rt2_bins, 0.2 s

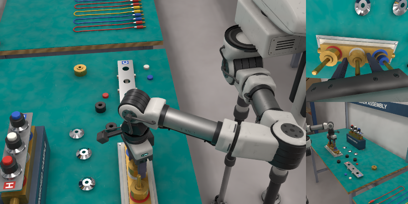R 613 191 76, 0 -1 -100, 17 -99 0, 57. Base. Camera 747 893 959, -18 -72 -67, -97 25 0

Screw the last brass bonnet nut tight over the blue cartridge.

0 128 128 144 128 128 128 124 128 128 128
